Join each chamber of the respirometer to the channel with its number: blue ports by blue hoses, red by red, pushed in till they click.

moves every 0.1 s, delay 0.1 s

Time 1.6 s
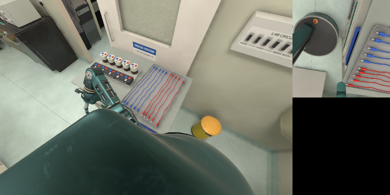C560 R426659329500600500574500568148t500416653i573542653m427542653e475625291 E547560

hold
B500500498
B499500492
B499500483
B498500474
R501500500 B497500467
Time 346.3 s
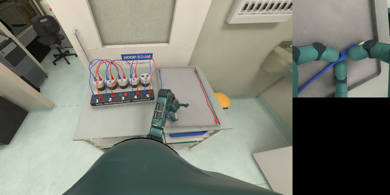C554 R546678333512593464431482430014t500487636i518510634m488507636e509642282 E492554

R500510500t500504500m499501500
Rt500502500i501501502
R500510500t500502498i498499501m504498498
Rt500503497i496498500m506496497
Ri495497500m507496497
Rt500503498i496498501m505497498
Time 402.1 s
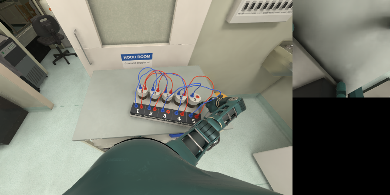C554 R607675339501600500531499405148t500418654i573542652m428542653e558612285 E492554

R473502506m498501499
R467502508t500495498m496502498
R462503510500499503500
R457504511t500491497m491505496
R451504511t500489496m489507495
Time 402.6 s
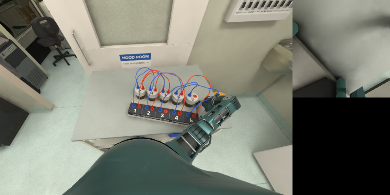C554 R599675340504600500531499405141t500423655i573542652m435538656e547620285 E492554

R489497501500500499500i499499500m488507494 B500500500
Rt500487494m486508493
Rm490506495
Rt500502500m499500500
R488498498t500501501
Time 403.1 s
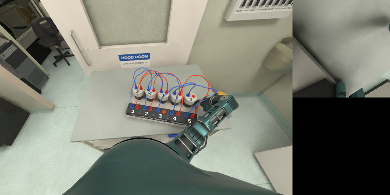C555 R597674339507600500531498405148t500416651i571541652m429541652e542624281 E492554

R493502500
Rt500501501m489506496
R503506505m485508495
R502505503m486508494
R500502498m489506495
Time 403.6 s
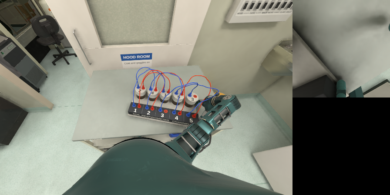C554 R602673340505600501533499405148t500416652i571541652m430540653e551619284 E492554

R498500497t500502501m491505496
R499500498t500503501
hold
hold
R498501500
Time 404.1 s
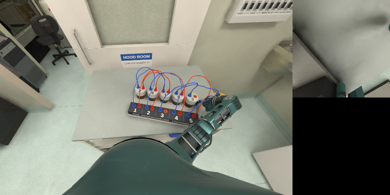C554 R603673340505600501532500405148t500417652i571541652m426543652e552619284 E492554

R498499499t500499500i502501500m494504497
R497495497499499502500t500498500
R497492495498498503500m495503498
R496492495499498503500m499500500
R495494497499498503500m505497503
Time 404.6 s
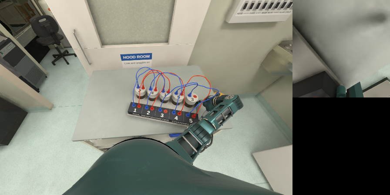C554 R602671338502600500534499406148t500416653i573542652m421546650e553618284 E492554

R493497499m506496503
R492498502m505497502
R490499503
R488500504
R487501505
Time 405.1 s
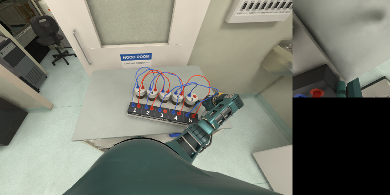C554 R598669338501600499537498407148t500416653i573542652m430540654e551620284 E492554

R485501506
R482501507t500498499m496502498
R480501507m495503498
R477502508t500496498m494504497
R475502509t500494498m492505497
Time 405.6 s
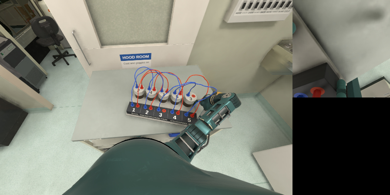C554 R596669339502600499538498407145t500420654i573542652m432539655e548621285 E492554

R473502510t500493498m491505496
R471502510t500491497m489506495
R469502511t500490497m488507495
R467502511500503503500t500489496m487507494
Rt500487496m486508494
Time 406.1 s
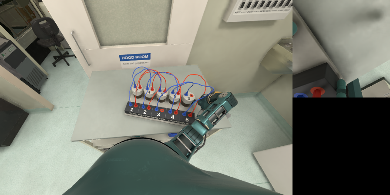C554 R590669340502600499539498408144t500422655i573542652m432539655e542624285 E492554

Rt500486494m486508493
Rt500484494m485508493
Rt500483493m485509492
Rt500482493m484509492
Rt500481492m483510491
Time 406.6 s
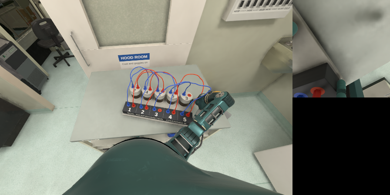C554 R586669340502600499539498408145t500422655i573542652m432539654e536627283 E492554

Rt500480491m481511490
Rt500480491m480511490
Rt500479490m479512489
Rt500478490m478513488
Rt500478489m477513487
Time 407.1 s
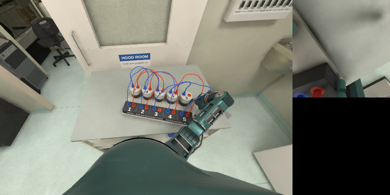C554 R587669340502600498538498407145t500420654i573542652m433539655e539626284 E492554

Rt500478490m476514487
Rm475514486
Rm475515485
R485501505t500481491m475514484
Rm475515484
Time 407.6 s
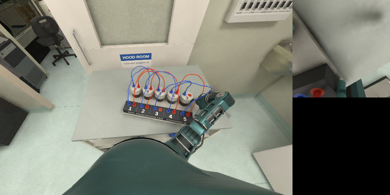C554 R590669341502600499537498407148t500417652i573542652m429541653e544625284 E492554

Rt500483492
Rt500485493m477513485
R486500504t500487494m479512486
Rt500488495m481511488
Rt500489495
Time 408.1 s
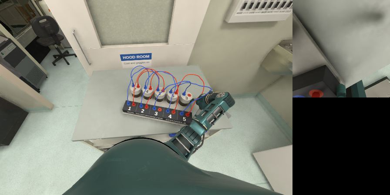C554 R590670341502600499537499407148t500414651i573542652m424544650e544625284 E492554

Rt500490496m483510489
R486498504m485509490
R484496504t500491497m487507492
R482495505t500493497m489507492
R481494505t500493497m490506493
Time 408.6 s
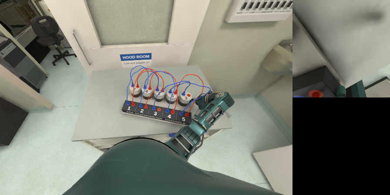C554 R589669341502600499537498407148t500413651i573542652m420546650e543626284 E492554

R479494506t500494497m491505494
R476495507t500494498m492505495
R473496508m493504496
R470496509m494504496
R467497509m494503496
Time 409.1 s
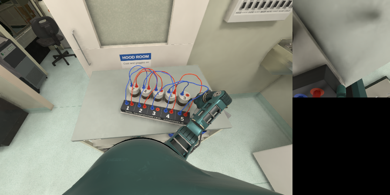C554 R586668342503600499537498407148t500416653i573542652m422545650e540627284 E492554

R465498509m495503497
R462498510
R459498510m495503497
R456498510m495503497
R485497500500500498500t500489495m495503498 B500500500
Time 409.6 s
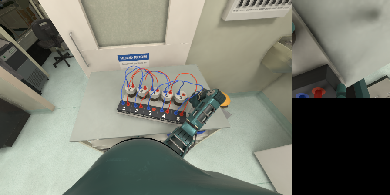C554 R575668342503600498537497407148t500418654i573542652m425543651e527630284 E492554

Rt500488494
Rt500489495m499500500
Rt500493496m505497502
R489499502m504498501
Rt500493496m502499500
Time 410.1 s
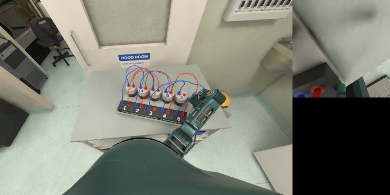C554 R581667341506600497535495406148t500416652i573542652m428541653e536630284 E492554

hold
R498503507t500491496
Rm496502498
R497500504m497502499
Rm499501500
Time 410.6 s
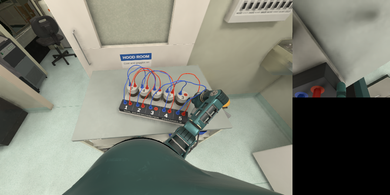C554 R584667342504600498536497407148t500415651i573542652m427542652e540628284 E492554

R497499502t500493497
Rt500493498
Rt500494498
hold
Rt500496498
R499501503501498503500
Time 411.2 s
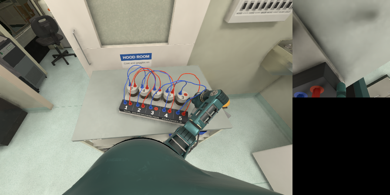C554 R584667342505600498536496407148t500413651i573542652m427542652e541628284 E492554

R500503505503498507500t500497499
R502506506503498508500
R502507506503498508500t500497499
R501508504502499507500
R499509502501499505500
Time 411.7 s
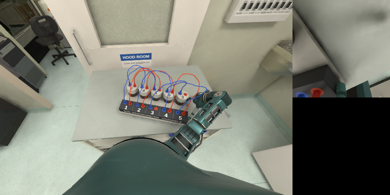C554 R585670344494600501537503407148t500413652i573542652m427542652e545624285 E492554

R497508500t500499500
R495506500500499502500t500500501
R493504501t500501500
R491503501t500501500
R489503501
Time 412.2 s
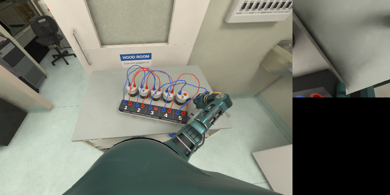C554 R584673345489599503537507407148t500414652i573542652m427542652e546624285 E492554

R487502501t500501500
R486502502
R484501502
R483501502
R482501503t500499500m499500500
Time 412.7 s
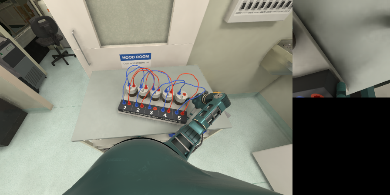C554 R582672345489599503537507407148t500416652i573542652m428542653e544625285 E492554

R482500503
R482500503
R481499502t500497499
R481499502t500496498m497502498
R480498503t500495498m496502498
